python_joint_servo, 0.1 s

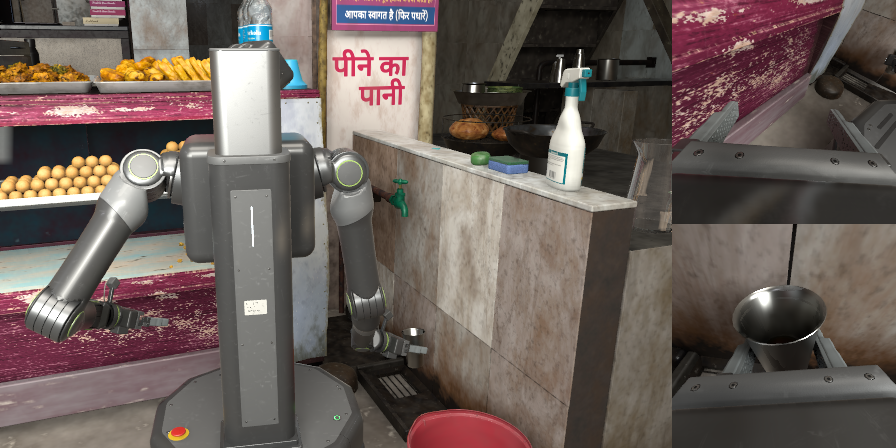R joints -2 9 49 -77 -59 -62, 332 -514 210, 24 -91 -35, -94 -31 17, 63. L joints -37 32 107 -74 38 -90, 294 289 392, 68 -61 -42, -65 -76 4, 110. Torso joints 338. Camera -1312 28 1107, 95 -16 -27, -17 -99 0
right.servo_j([-0.043, 0.160, 0.864, -1.345, -1.037, -1.086])
right.gripper.move(0.063)
left.servo_j([-0.639, 0.555, 1.875, -1.288, 0.670, -1.570])
left.gripper.move(0.110)
torso.move(0.338)

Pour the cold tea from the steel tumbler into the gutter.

right.servo_j([0.030, 0.168, 0.757, -1.272, -1.117, -1.147])
right.gripper.move(0.054)
left.servo_j([-0.638, 0.554, 1.873, -1.287, 0.671, -1.572])
